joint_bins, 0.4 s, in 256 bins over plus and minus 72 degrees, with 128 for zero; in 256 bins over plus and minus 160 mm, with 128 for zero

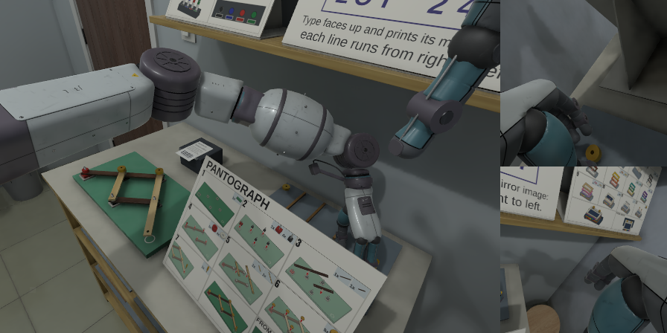R joints 149 38 -81 117 -92 115 -78, 590 -99 522, 0 -1 -100, 87 -50 0, 119, tips 21 -14 152, 30 130 154, 6 130 155. L joints 119 28 -111 69 138 -64 -86, 799 64 59, 0 0 -100, 34 94 0, 36, tips 21 -30 153, 34 -86 154, 9 -86 154. Torso joints 435. Base. Camera 334 -136 609, 48 66 -58, 83 -56 6

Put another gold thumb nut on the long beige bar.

128 128 128 128 128 128 128 255 128 128 128 128 128 128 128 128 128 126 127 127 127 128 130 126 76 128 128 128 128 128 128 128 128 128 128 128 128 128
